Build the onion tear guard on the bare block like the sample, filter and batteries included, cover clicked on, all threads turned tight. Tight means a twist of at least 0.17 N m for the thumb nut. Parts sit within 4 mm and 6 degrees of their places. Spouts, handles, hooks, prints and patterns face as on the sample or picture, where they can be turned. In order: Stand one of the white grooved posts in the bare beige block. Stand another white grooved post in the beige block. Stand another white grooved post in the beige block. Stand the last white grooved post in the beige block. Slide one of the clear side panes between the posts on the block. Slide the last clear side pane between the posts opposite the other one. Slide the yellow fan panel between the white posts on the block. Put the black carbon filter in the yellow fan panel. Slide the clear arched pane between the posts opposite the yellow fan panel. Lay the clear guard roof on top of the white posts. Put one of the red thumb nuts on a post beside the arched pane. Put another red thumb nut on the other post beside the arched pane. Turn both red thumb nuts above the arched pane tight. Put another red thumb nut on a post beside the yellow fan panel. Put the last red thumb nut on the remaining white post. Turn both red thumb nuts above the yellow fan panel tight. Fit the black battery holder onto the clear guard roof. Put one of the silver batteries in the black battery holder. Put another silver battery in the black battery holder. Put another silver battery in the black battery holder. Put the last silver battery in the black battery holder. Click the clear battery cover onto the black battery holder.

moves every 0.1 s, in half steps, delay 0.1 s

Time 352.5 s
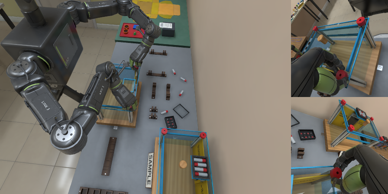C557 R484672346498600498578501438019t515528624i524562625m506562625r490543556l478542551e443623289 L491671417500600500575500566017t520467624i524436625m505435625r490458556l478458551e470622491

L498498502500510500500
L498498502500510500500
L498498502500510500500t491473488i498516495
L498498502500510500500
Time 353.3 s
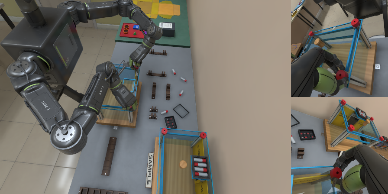C557 R484672346498600498578501438019t515528625i524562625m506562625r490543556l478542551e443623289 L491671417499600500582501557017t520467624i524436626m505435625r489457556l478458551e472623488

L498498502500510498500
L498498502500510500500t487473487
L498498502500510500500
L498498502500510500500
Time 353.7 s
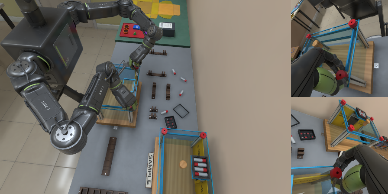C557 R484672346498600498578501438019t515528625i524562625m506562625r490543556l478542551e443623289 L491671417499600500585500552017t519467624i524436626m505435625r489457556l478458551e472623487

L498498500500510500500
R498498502 L498498502500498500500
hold
hold
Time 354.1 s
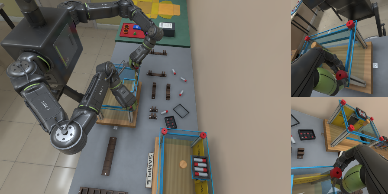C557 R484672346498600498578501438019t515528624i524562625m506562625r490543556l478542551e443623289 L491671417499600500588500548017t518468624i524436625m505435625r489457556l478458551e473623486

Rt504522493
hold
Lt494485495i499508498m501507498
Lt499499500i500501500m500501500
Lt500502500i500498500m500498500
Lt499504500i500496500m500496500
Lt498507500i500494500m500493500r500501502l500501501
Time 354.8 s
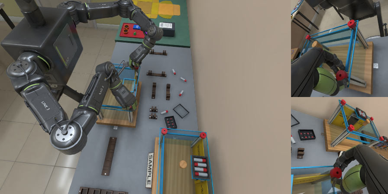C557 R484672346498600498578501438019t516528624i524563625m506562625r490543556l478542551e443623289 L491671417499600500586500551020t519469624i524435626m505433625r489457556l478458551e472623487

Lt497508500m501493500r500502504l500502504
Lt497505500m501499500r501503505l501503504
Lm501502500r500501506l501501505
Lm501503500
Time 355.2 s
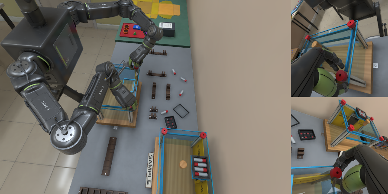C557 R484672346498600498578501438019t516528624i524563625m506562625r490543556l478542551e443623289 L491671417499600500586500550034t516477624i524429626m505427625r490460560l478461555e473623487

Lr500500504l500499503
L498496500l500500502
L498492500r500500502
L498492502l501500501
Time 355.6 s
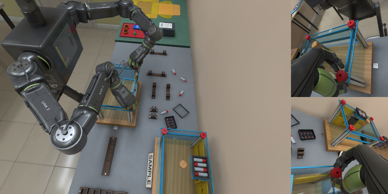C557 R484672346498600498578501438019t516528624i524563625m506562625r490543556l478542551e443623289 L491671417499600500586500550033t515477624i524429626m506429625r490460565l478461559e473623487

Rt503522493m499490496 Lr500500501l501500501
hold
hold
R497498504498498500500t502512497i499495499m500495498
R495498505498496500500t500501500i500499500m500499500e504490503
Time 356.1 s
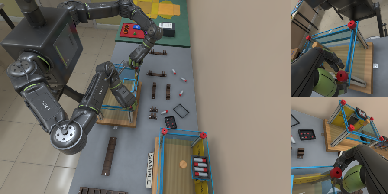C557 R484672346498600498578501438019t515528624i524563625m506561625r490543556l478542551e443623289 L491670417499600500586500550033t515477624i524429626m506429625r490460566l479461560e473623487

R495500505498492500500t500498500i500502500m500502500e500482498
R497500504500484500500t500496500i500503500m500503500e491478491
R495500503500452500500t500494500i500506500m501507500r500499502l500499501 L498498502
R496498501500420500500i499506500m501507500r500499504l500499503
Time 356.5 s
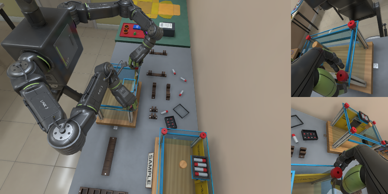C557 R484672347498600497584500446025t515525625i524566626m506565625r490542556l478542551e443619289 L491671417499600500586500550033t515477624i524429626m506429625r490460566l479461560e473623487

R496498499500404500500t500497500i499505500m501506500l501498506
R498498498502400498500t500501500i499501500m500501500r500499506
R498496498502402498500i500499500l500499502
R498496498500408498500t500502500r500500503l500500502
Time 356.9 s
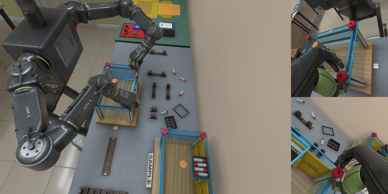C557 R483673347499600497599501513034t515522625i523572626m507571625r490541562l479539556e426619277 L491670417499600500586500550033t515477624i524429626m506429625r490460566l479461560e473623487

R498496502502416498500r500500502
R500498502502420500500i500497499r500500502
R500498500500422500500i500499500l500500502
R500496500500422498500r500500501
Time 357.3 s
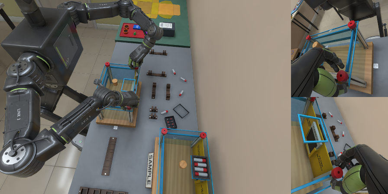C557 R483673347499600498573502568031t515524625i524569625m506570625r490541565l478539558e417619273 L491670417499600500586500550033t515477624i524429626m506429625r490460566l479461560e473623487

R500496500500420498500i500501500e527498510
R498498500500414500500l501500501
R498498502500408500500
R497500504502404500500
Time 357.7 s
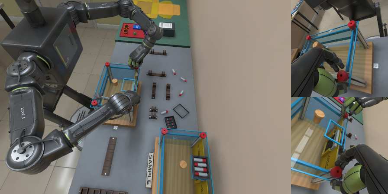C557 R484672346500600499529501596031t515524625i524570625m506570625r490541566l478539559e422619275 L491670417499600500586500550033t515477624i524429626m506429625r490460566l479461560e473623487

R499496504502402500500
R499496504500400500500e579508553
R497498504500400498500
R497498504500400498500e571490560
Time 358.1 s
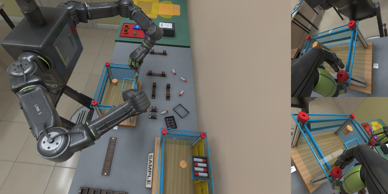C557 R484672346500600501458499591031t515524625i524570625m506570625r490541566l479539560e436622283 L491670417499600500586500550033t515477624i524429626m506429625r490460566l479461560e473622487

R498498502498398500500
R500496502498400500500e561486564
R498498502498412500500e546482554
R498498500498448500500
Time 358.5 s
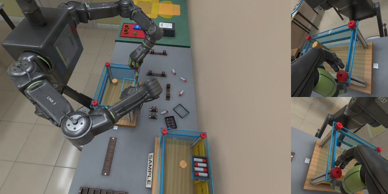C557 R484672347499600502408498539031t515524625i524570625m506570625r490541566l479539560e450620296 L491670417499600500586500550033t515477624i524429626m506429625r490460566l479461560e473623487

hold
hold
hold
hold
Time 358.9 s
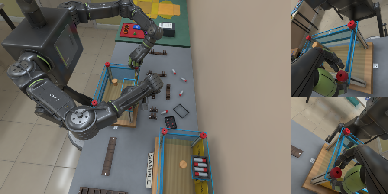C557 R484672347498600501401498517031t515524625i524570625m506570625r490541566l479539560e453618300 L491670417499600500586500550033t515477624i524429626m506429625r490460566l479461560e473623487

R498498502t500505500i500495500m500495500
R496498501500504498500
R496498501500516498500t500505500i500495500m500495500
R496498501500550500500t500501500i500495500m500495500
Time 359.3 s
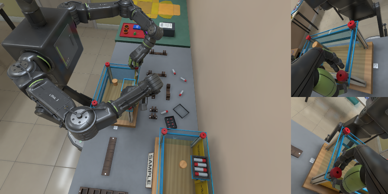C557 R484672347499600501402499520024t515527625i524566625m506566625r490541566l479539560e453618299 L491670417499600500586500550033t515477624i524429626m506429625r490460566l479461560e473623487

R496498501500582500500i500499500m500495500
R496498499500594500500i500501500m500494500
R498498500500594500500t501508498i499497499m500498499l500500499
R498500500500592500500t502516496i499492498m499495497r500500498l500500498
